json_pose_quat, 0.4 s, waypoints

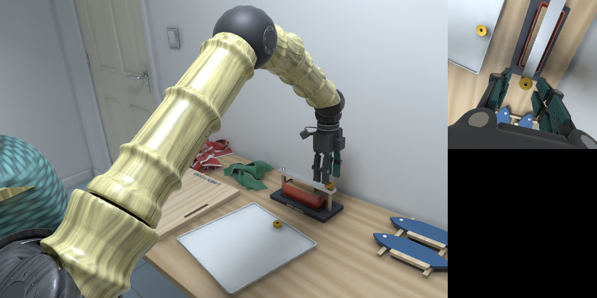R 927 -113 154, -1 0 -100, 100 -4 -1, 49. Base. Camera -14 -638 730, 64 66 -41, 69 -72 -9
{"arm": {"position": [0.927, -0.113, 0.154], "rotation": [0.001, -0.720, -0.694, 0.004], "gripper": 0.049}, "base": [0.000, 0.000, 0.000]}

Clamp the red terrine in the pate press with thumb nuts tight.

{"arm": {"position": [0.881, -0.087, 0.165], "rotation": [-0.001, -0.603, -0.798, 0.003]}, "base": [0.001, 0.000, 0.000]}
